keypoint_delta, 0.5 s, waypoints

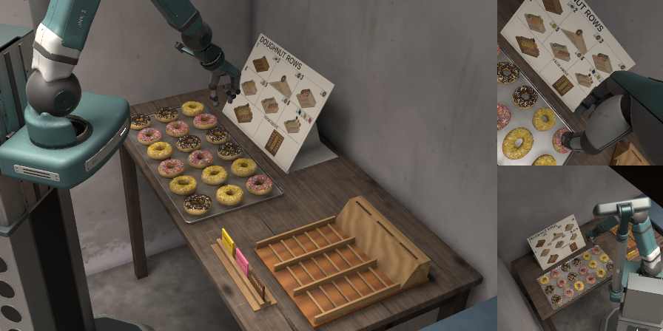R -60 852 1532, -10 99 -7, 79 12 60, 18, tips 15 23 124, 15 69 125, 6 44 74. Base. Camera 1903, 1 57 82, 100 -1 0

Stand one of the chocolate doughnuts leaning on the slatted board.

R461635373473493498487501489t500499500i500502500m500500501 B500500500
